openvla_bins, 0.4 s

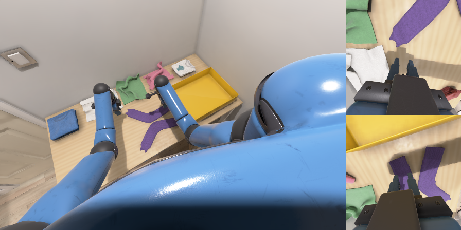R -58 -71 884, 1 44 90, 43 81 -40, 25. L -355 -24 860, 0 45 90, 27 86 -43, 24. Base. Camera 851, 0 -45 -89

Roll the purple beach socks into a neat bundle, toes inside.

113 140 122 128 128 128 68 128 128 128 128 128 128 66 134 109 128
